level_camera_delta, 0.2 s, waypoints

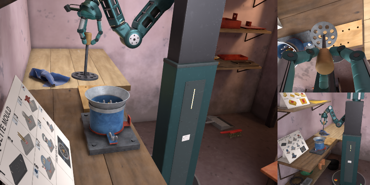R -200 228 1065, -7 100 -7, 45 9 89, 25, tips 0 -20 151, 20 11 152, -17 10 152. Base. Camera 539, 3 39 92, 100 -8 0

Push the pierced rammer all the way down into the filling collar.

R524475452494489503485t500524486i468481478m532482477 B500500500
